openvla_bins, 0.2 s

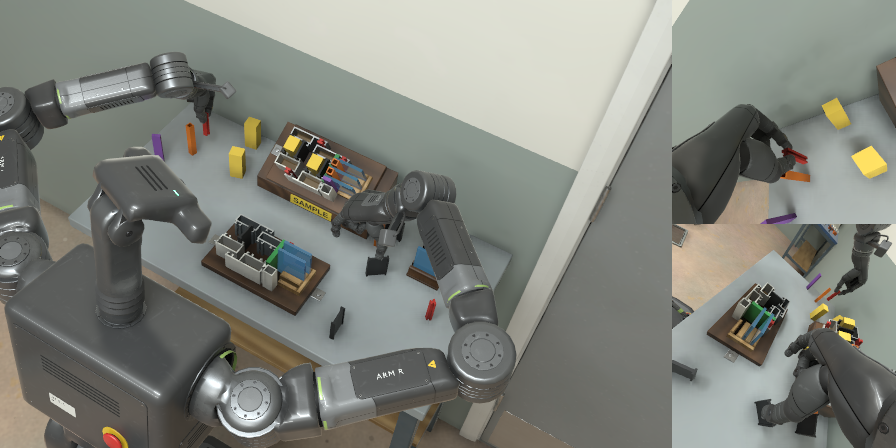R 41 35 1462, -7 62 78, -86 -43 27, 53, tips 15 1 124, 15 93 125, 6 44 74, -10 40 66, -21 39 60. L -278 -232 1656, -7 61 79, -22 76 -60, 0, tips 15 -37 124, 18 -56 126, 7 -44 64, -10 -41 58, -21 -41 52. Base. Camera 1277, 7 -62 -78

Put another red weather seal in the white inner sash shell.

166 128 133 128 128 128 141 128 128 128 128 128 128 128 128 128 128 128 128 128 128 128 138 154 102 129 131 133 0 128 128 128 128 128 128 128 128 128 128 128 128 128 128 128 128 128 128
